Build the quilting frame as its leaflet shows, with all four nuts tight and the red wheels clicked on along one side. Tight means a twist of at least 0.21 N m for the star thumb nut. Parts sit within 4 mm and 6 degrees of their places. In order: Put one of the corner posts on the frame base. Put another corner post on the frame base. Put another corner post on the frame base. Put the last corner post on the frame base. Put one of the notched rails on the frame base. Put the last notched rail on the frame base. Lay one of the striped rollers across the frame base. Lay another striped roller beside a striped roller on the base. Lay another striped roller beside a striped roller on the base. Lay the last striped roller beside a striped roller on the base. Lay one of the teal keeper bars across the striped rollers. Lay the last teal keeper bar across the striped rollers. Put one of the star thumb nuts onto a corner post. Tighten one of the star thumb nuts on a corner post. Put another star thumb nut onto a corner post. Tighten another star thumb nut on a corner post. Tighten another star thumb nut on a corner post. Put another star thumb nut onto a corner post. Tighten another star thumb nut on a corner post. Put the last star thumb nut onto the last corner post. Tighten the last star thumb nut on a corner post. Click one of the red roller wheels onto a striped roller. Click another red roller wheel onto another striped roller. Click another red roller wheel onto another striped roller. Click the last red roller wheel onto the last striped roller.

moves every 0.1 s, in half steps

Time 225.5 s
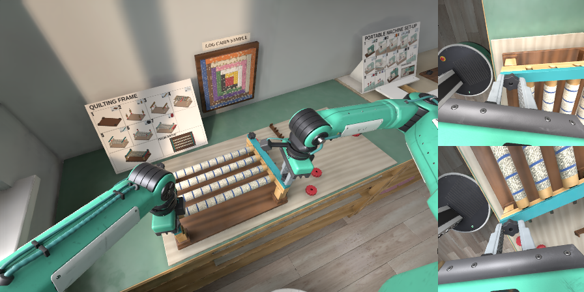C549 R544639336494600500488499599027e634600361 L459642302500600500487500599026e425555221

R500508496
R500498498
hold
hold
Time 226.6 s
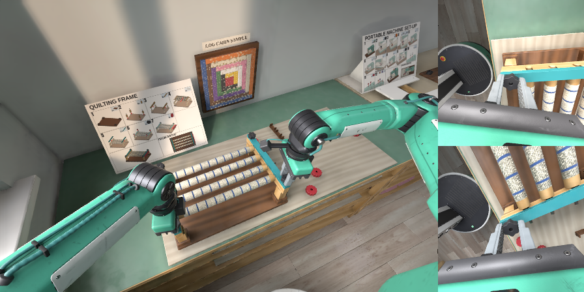C549 R544640336494600500488499599027e634600361 L459642302500600500487500599026e425555221

hold
hold
hold
R502498498500500500511
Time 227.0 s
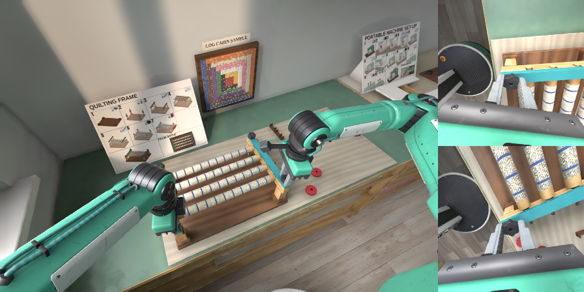C549 R544641336494600500488499599027e634600361 L459642302500600500487500599026e425555221

hold
hold
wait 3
R500490496
R500478496
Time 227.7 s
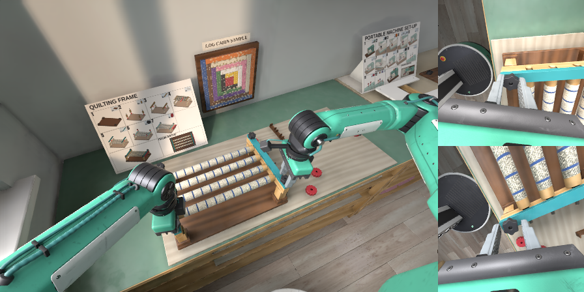C549 R544640336494600500488500599038e635600361 L459642302500600500487500599026e425555221

R498458498500504500500
R498442498500512500500
R500442498500530498500
R500456498498552496500
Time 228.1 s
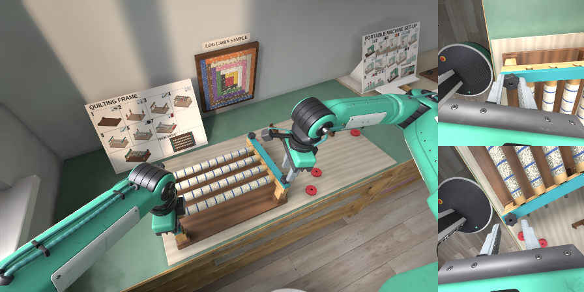C549 R544630336494600500498500600038e633597362 L459642302500600500487500599026e425555221

R498482498498576496500
R498502498498590494500e488492505
R500514498498592494500
R500512498498584496500
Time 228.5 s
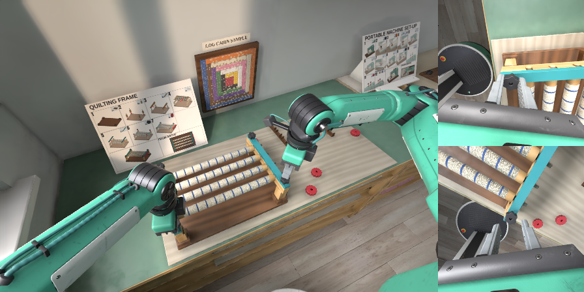C549 R543629336498600501556500583038e630595363 L459642302500600500487500599026e425555221

R500510496500562498500
R500506498500540498500
R500502498500520498500
hold
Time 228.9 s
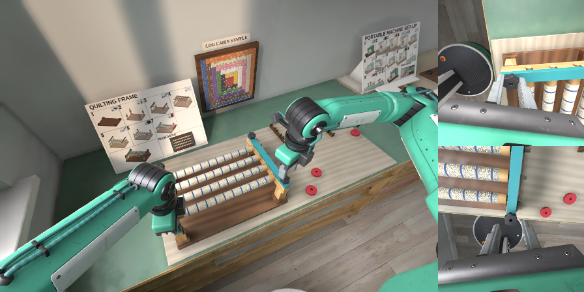C549 R543631336500600501580499560038e629596363 L459642302500600500487500599026e425555221

hold
R500510496
R500524496500500502500
R500536496
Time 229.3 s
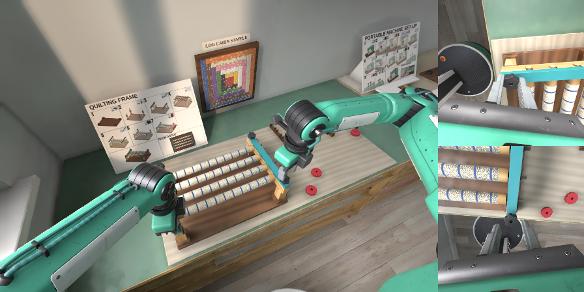C549 R543634336500600501580500560038e630597363 L459642302500600500487500599026e425555221

R502542496
R500534498
R500518498
R500506496
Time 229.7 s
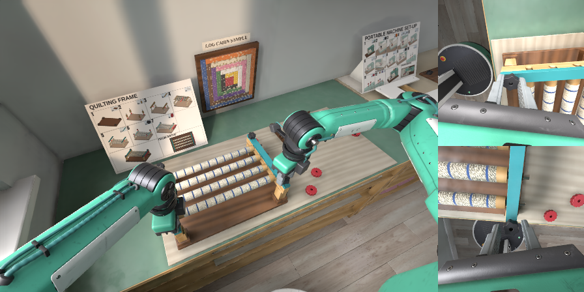C549 R543641336499600501580500560038e631600362 L459642302500600500487500599026e425555221

hold
hold
R500498498500500500462
hold
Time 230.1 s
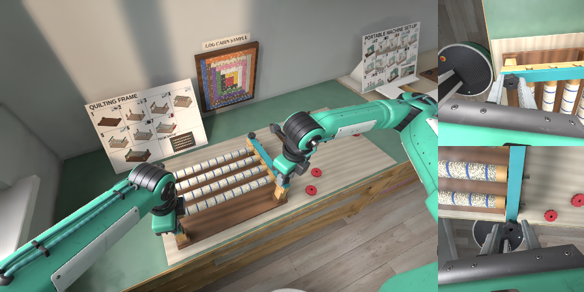C549 R543641336499600501580500560033e631600362 L459642302500600500487500599026e425555221

hold
hold
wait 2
R500498498500524500500 L500498498500524500500
R500498498500550500500 L500498498500554500500
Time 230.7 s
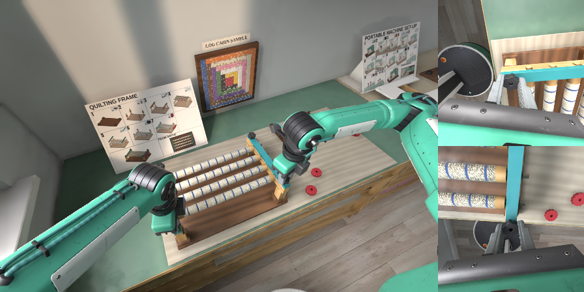C549 R543641336499600500583500555026e631600362 L459642302500600500493500600026e424555221

R500498498500576500500e496494502 L500498498500582500500e490520500
R500498498500594500500 L500498498500600500500
R500498498500602500500 L500498496500608500500e490524500
R500498496500604500500 L500498496500610500500
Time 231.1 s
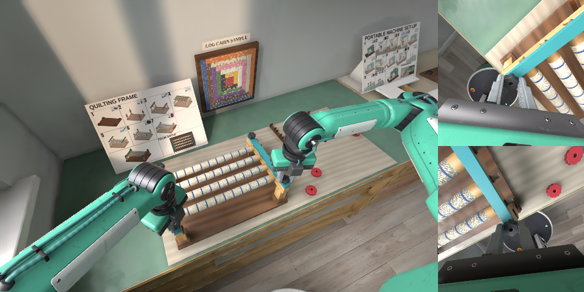C549 R543641336500600500600500495026e631599362 L459642302500600500557500582026e422560220

R500498496500606500500 L500498496500612500500e492524500
R500498496500606500500 L500498496500612500500
R500498498500604500500e496496502 L500498496500612500500e494520502
R498498498500604500500 L500498496500612500500
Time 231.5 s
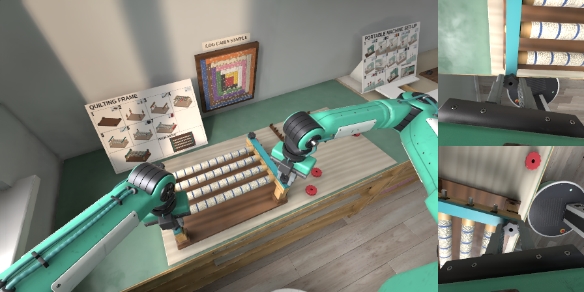C549 R544641336500600500568500427026e631599362 L459642302500600500599500515026e420564220

R498498498500604500500 L500498498500612500500e496518504
R500498496500604500500 L500498498498612500500
R500498496500604500500 L500498498498612500500e496518504
R500498498500606500500 L500498496500612500500
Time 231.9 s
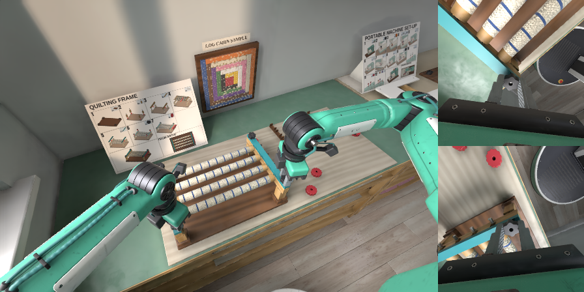C549 R543641336500600500499500400026e631599362 L459642302500600499578500438026e419568220

R500498498500606500500 L500498496500610500500e496518502
R500498496500604500500 L498498496500610500500
R498498496500604500500e500496500 L500498496500612500500e498514502
R498498498500604500500 L500498496500612500500
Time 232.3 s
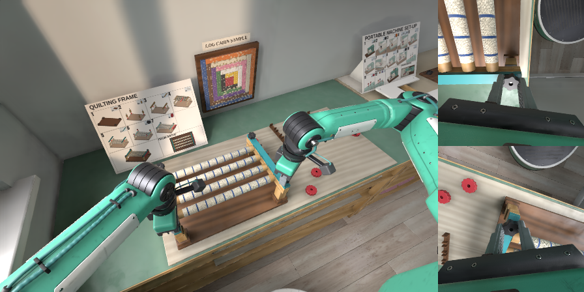C549 R543641336500600500430500429026e631599362 L459642302500600500509500400026e418572219

R500498498500604500500 L500500498500612500500e500510504
R500498498500604502500 L498498498498612500500
R500498498500606502500 L500498498500612500500
R498498498500606500500e498496500 L500500498500612500500e498516502
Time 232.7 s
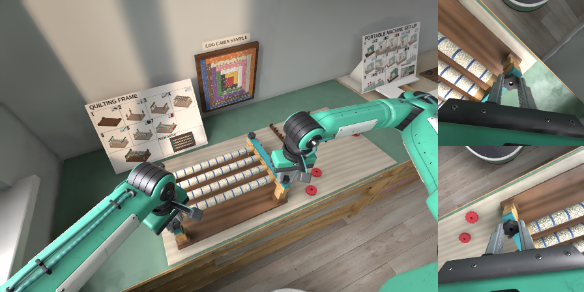C549 R544641336499600500400499497026e631599362 L459642302500600500434500425026e418575219

R498498496498604500500 L498500498500612500500
R498498498500602502500 L500500498500608500500e498508500
R500498498500586502500 L500498498502590500500
R500498498500564500500 L500498498502568500500
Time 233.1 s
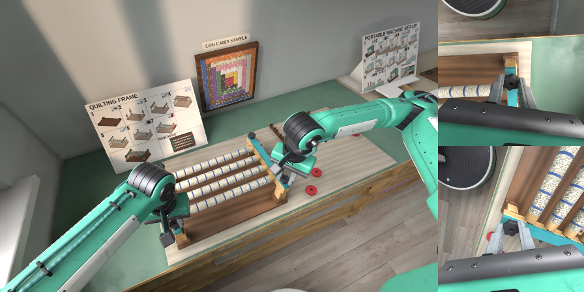C549 R543641336499600500422499563026e631598362 L459642302500600500400500491026e417576219

R500498498500536500500 L500498498500538500500
L500498498500514500500
hold
hold
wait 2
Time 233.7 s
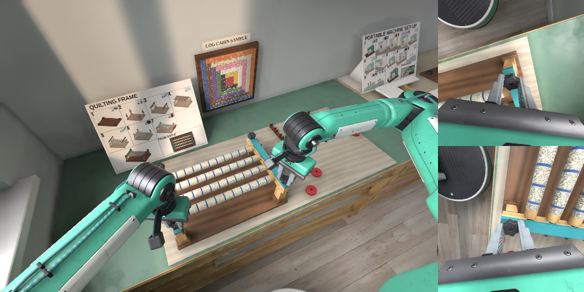C549 R543641336499600500433499574026e631599362 L459642302500600500400500508026e417577219

R500498498500500500512 L500498498500500500512
hold
hold
hold
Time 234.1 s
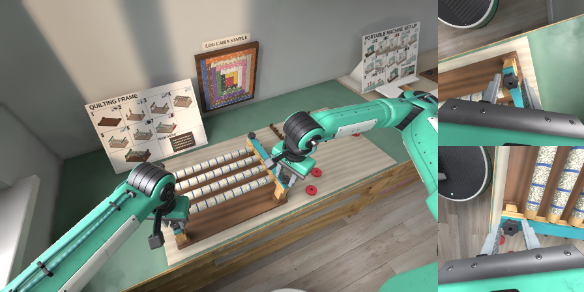C549 R543641336499600500433499574038e631599362 L459642302500600499400500508038e417577219

R500498496500488500500 L500498496502488500500
R500498496500464500500 L500500498502464500500
R500498498500436500500 L500500498500438502500e502492502
R500498498502412500500 L500498498498414502500
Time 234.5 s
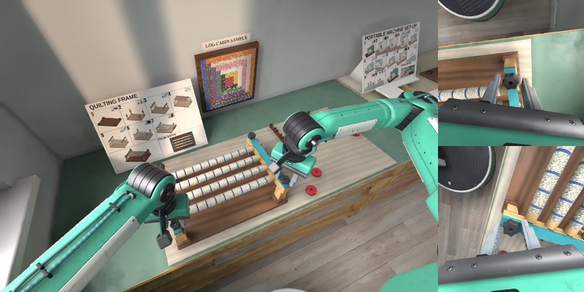C549 R543641336499600500417499556038e631599362 L459642302500600500401500484038e417577219

R500498498502400502500e498496500 L500496498500398500500e504488504
R500498496500394502500 L500498496500394500500
R500498498500394500500 L500498496500394500500e504490504
R500498498502394500500 L500500498500394500500
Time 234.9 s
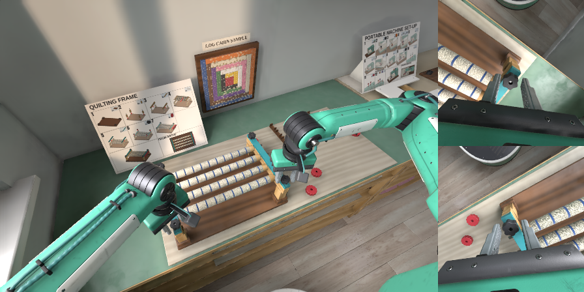C549 R543641336499600500401499484038e632599362 L459642301500600499439499421038e418574219

R500498498502394500500 L500498498500392502500e506486506
R500498496502392500500 L500498496500392502500
R500498496500392500500 L500498496500394500500e504486502
R500498498500394500500 L500498498500394500500
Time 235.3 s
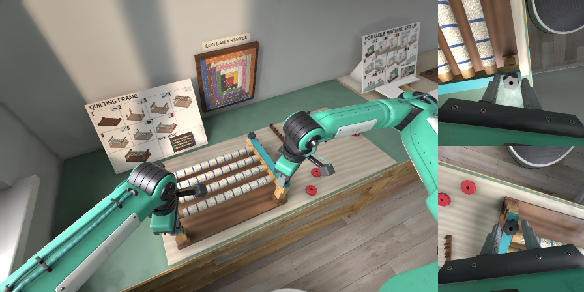C549 R543641336499600500442500419038e631599362 L459642301500600499513499401038e418571220

R500498498500394500500e502496502 L500498498500394500500
R500500498500394500500 L500500498500394502500e504488502
R500498498502394500500 L500498496500392502500
R500498498502392502500 L502496498500392500500e506482504
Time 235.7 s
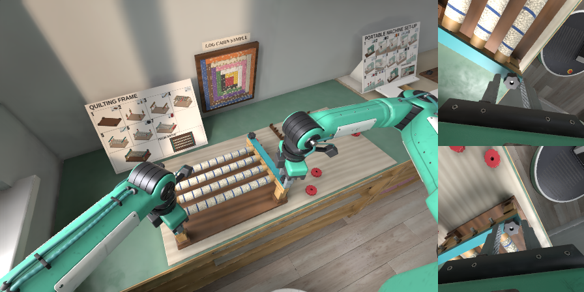C549 R543641336500600500515500401038e631598362 L459642302500600499579500439038e419568220

R502498496500392500500 L502500496500394500500
R500498498500394500500 L500498498500394500500e506484502
R500498498500394500500 L500498498500394500500
R500498498500394500500 L500498498500394500500
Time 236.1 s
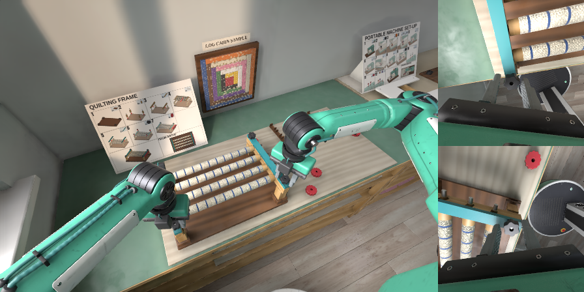C549 R543641336500600500580500440038e631599362 L459642302501600499599500512038e420565220

R500498498500394500500 L500498498500394502500e508482504
R500498496502394500500 L500498498500394502500
R500498496502392500500 L500498498500392500500e510478504
R500498498500392500500 L500498496502392500500
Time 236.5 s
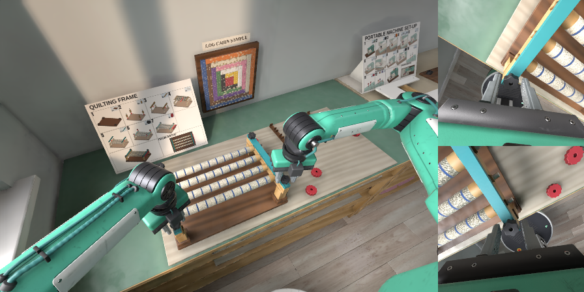C549 R543641336500600501599500514038e631600362 L459642302501600499562500578038e422561221

R500498498500394500500e498498500 L500498496502394502500
R500498498500394500500 L500500498500394500500
R500498498502394500500 L500498498500394500500e514476507
R500498498502394500500 L500500498500394500500
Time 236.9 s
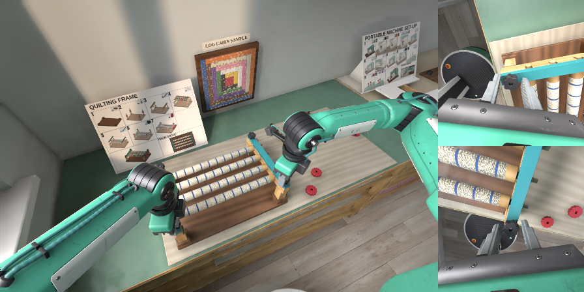C549 R543641336500600501561500580038e631600362 L459642302500600500489500599038e424556221

R500498498500404500500 L500498498500404500500
R500498498500422500500e500496500 L500498496500422500500e512482507
R500498496500448500500 L500496496500448502500
hold
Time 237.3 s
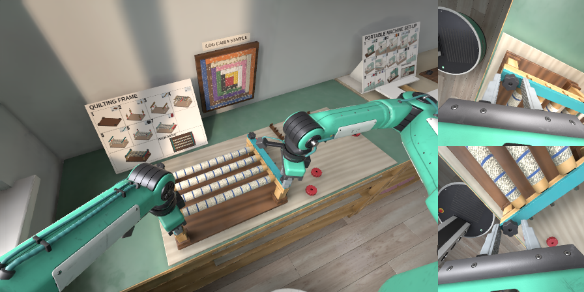C549 R543641336499600500508500600038e631599362 L459642301500600500437500578038e427551222

R500498496500494500500 L502498498502494500500
L500500498
R500498498500500500462 L498500496500500500462
R500498498 L500498496
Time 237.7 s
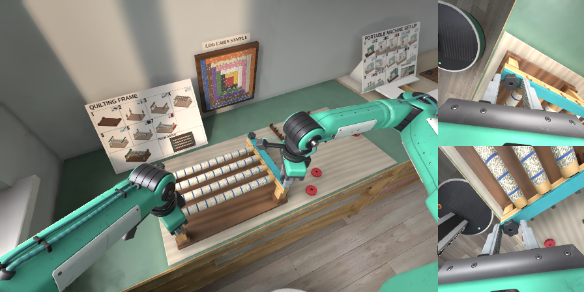C549 R543641336499600500505500600027e631600362 L459642301500600500435500576030e427551222

hold
hold
R500498498502514500500 L500498498500514500500
R500498498502536500500 L500498498500536498500
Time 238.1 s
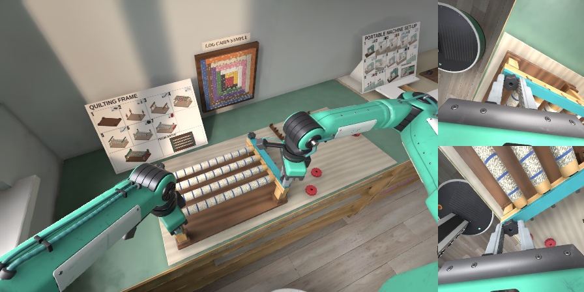C549 R543641336499600500509500600026e631600362 L459642301500600500438500578026e427551222

R500498498500562500500 L500498498500564498500
R500498498500588500500 L500498498500588498500e488524499
R500498498500602500500 L502498496500602500500
R500498498500606500500 L502498496500608500500
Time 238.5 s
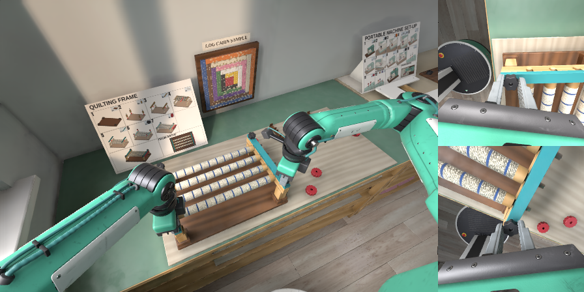C549 R543641336499600501562500578026e631600362 L459642302500600500491500600026e424556221

R500498496500606500500e498496500 L500498496500608498500e488528497
R500498496500606500500 L500498496500608498500
R500498496500606500500 L500498496500608500500
R500498496498608500500 L500498496500608500500e494522504
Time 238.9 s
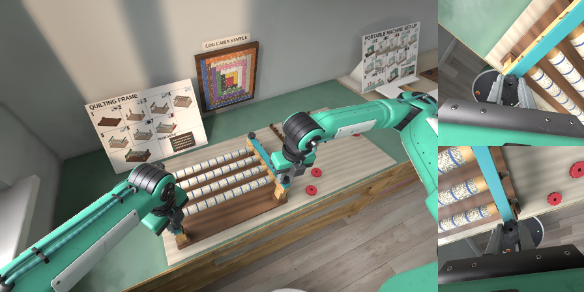C549 R543641336500600501599500513026e631599362 L459642302500600500565500576026e422561220

R500498498498608502500 L500498496500608500500
R500498498500606502500 L500498496500608500500
R500498496500606500500e498496500 L500498496498608500500e496520504
R498498496500606500500 L500498496498608498500
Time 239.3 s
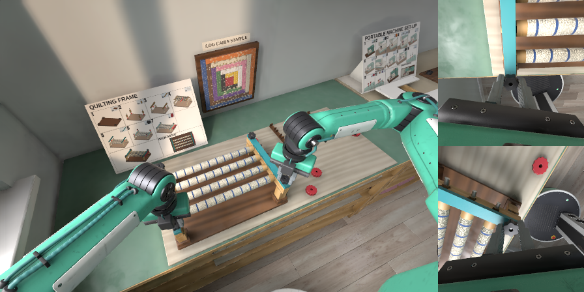C549 R544641336500600500579500439025e631599362 L459642302500600499600500508026e420565220

R500498496500608500500 L500498496500608500500e496518504
R500500496500608500500 L500498496500608500500
R500500496500606500500 L500498496500608500500e496516502
R498500498498606500500 L500498496500608498500
